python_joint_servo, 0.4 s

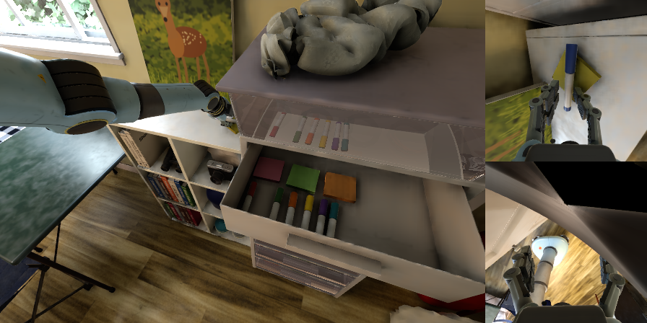R joints 29 0 86 0 -115 0, 515 -241 1100, 0 0 -100, 0 -100 0, 104. L joints 14 46 34 32 -29 -62, 382 802 947, 35 50 -79, -45 -65 -61, 27. Torso joints 703. Camera 297 138 1448, 11 66 -75, 97 -24 -7
right.servo_j([0.514, 0.000, 1.496, 0.000, -2.010, 0.000])
right.gripper.move(0.104)
left.servo_j([0.238, 0.798, 0.601, 0.557, -0.506, -1.091])
left.gripper.move(0.027)
torso.move(0.703)

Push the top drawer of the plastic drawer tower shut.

right.servo_j([0.514, 0.000, 1.495, 0.000, -2.010, 0.000])
left.servo_j([-0.034, 0.905, 0.998, 0.514, -0.656, -0.778])
